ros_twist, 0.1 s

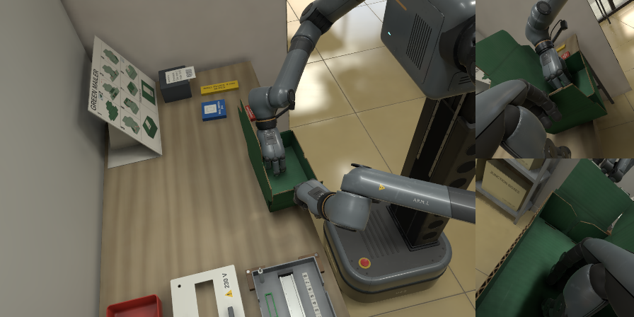R 450 -31 819, 0 -3 -100, 6 100 -3, 20, tips 16 29 123, 25 64 124, 6 67 124, -13 40 66. L 415 203 916, 6 -18 -98, -34 92 -20, 36, tips 17 -20 123, 26 -73 125, 6 -73 125, -13 -40 66. Base. Camera 608 726 1776, -3 -65 -76, -98 19 -12

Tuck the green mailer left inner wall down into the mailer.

right_twist: {linear: {x: 0.000, y: 0.000, z: 0.000}, angular: {x: -0.01, y: 0.07, z: 0.01}}
right_gripper: {position: 0.027}
right_thumb: {thumb_x: -0.001, thumb_y: -0.031, thumb_z: 0.005}
right_index: {index_x: 0.000, index_y: 0.015, index_z: -0.001}
right_middle: {middle_x: 0.000, middle_y: 0.007, middle_z: 0.011}
right_ring: {ring_x: 0.000, ring_y: 0.000, ring_z: 0.000}
left_twist: {linear: {x: 0.022, y: -0.128, z: 0.025}, angular: {x: -0.10, y: -0.04, z: -0.33}}
left_gripper: {position: 0.037}
left_thumb: {thumb_x: 0.000, thumb_y: 0.000, thumb_z: 0.000}
left_index: {index_x: 0.000, index_y: 0.000, index_z: 0.000}
left_middle: {middle_x: 0.000, middle_y: 0.000, middle_z: 0.000}
left_ring: {ring_x: 0.000, ring_y: 0.000, ring_z: 0.000}
cmd_vel: {linear: {x: 0.000, y: 0.000}, angular: {z: 0.00}}
